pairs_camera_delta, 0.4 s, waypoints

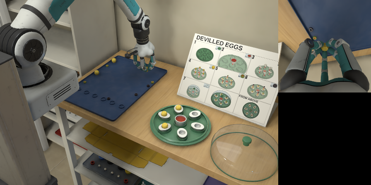R 36 -128 1517, 12 76 64, 26 -65 72, 19, tips 0 -18 146, 18 -6 147, 11 15 146, -10 14 146, -16 -5 146. Base. Camera 867, -4 -81 -58

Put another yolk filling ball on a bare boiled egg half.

position x=+57 y=+48 z=-70 rotation rx=+1.0 ry=+0.7 rz=-0.7 grip=-14 thumb thumb_x=+0 thumb_y=+3 thumb_z=-1 index index_x=-5 index_y=+1 index_z=-2 middle middle_x=-3 middle_y=-4 middle_z=-2 ring ring_x=+3 ring_y=-4 ring_z=-2 little little_x=+5 little_y=+2 little_z=-2 | base forward=+0 left=+0 turn_left=+0.0
